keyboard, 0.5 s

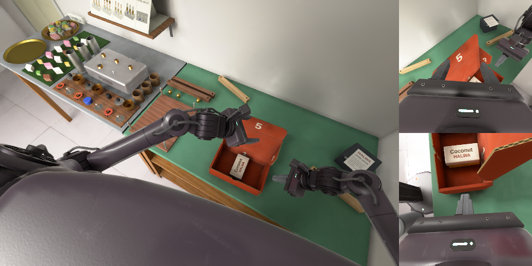R 308 723 212, -41 86 30, 50 -6 87, 0. L 175 526 325, 76 58 30, 23 20 -95, 74. Base. Camera 826, 0 86 51, 100 0 0

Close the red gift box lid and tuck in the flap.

R> a14 f6 w8 q1 L> d54 r15 w50 e18 j5
